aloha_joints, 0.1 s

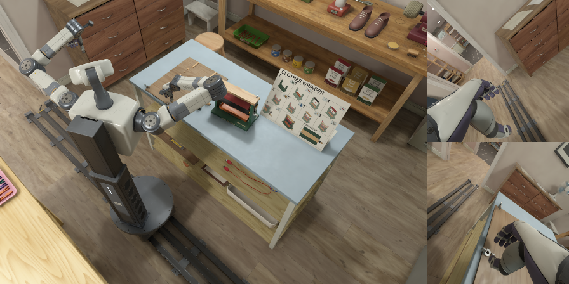R joints 116 47 -132 123 77 -27 24, 464 -114 909, 0 0 -100, 56 83 0, 31, tips 15 24 124, 21 70 125, 4 70 125, -12 71 122, -28 73 109. L joints 103 69 -80 101 59 -110 81, 525 475 1116, -1 2 -100, -47 -88 -1, 74, tips 15 -2 124, 21 -91 125, 4 -91 125, -12 -91 122, -28 -93 108. Torso joints 658. Base. Camera -733 -769 2293, 56 17 -81, 29 -96 0
[1.802, 1.208, -1.403, 1.761, 1.027, -1.923, 1.405, 0.77, 0.015, -0.002, 0.124, 0.021, -0.091, 0.125, 0.004, -0.091, 0.125, -0.012, -0.091, 0.122, -0.028, -0.093, 0.108, 2.024, 0.824, -2.303, 2.140, 1.351, -0.466, 0.419, 0.32, 0.015, 0.024, 0.124, 0.021, 0.070, 0.125, 0.004, 0.070, 0.125, -0.012, 0.071, 0.122, -0.028, 0.073, 0.109, 0.658, 0.000, 0.000, 0.000]

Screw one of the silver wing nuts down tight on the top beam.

[1.803, 1.208, -1.403, 1.762, 1.027, -1.924, 1.406, 0.77, 0.015, -0.002, 0.124, 0.021, -0.091, 0.125, 0.004, -0.091, 0.125, -0.012, -0.091, 0.121, -0.028, -0.093, 0.108, 2.016, 0.827, -2.296, 2.140, 1.349, -0.469, 0.417, 0.32, 0.015, 0.024, 0.124, 0.021, 0.070, 0.125, 0.004, 0.070, 0.125, -0.012, 0.071, 0.122, -0.028, 0.073, 0.109, 0.658, 0.000, 0.000, 0.000]
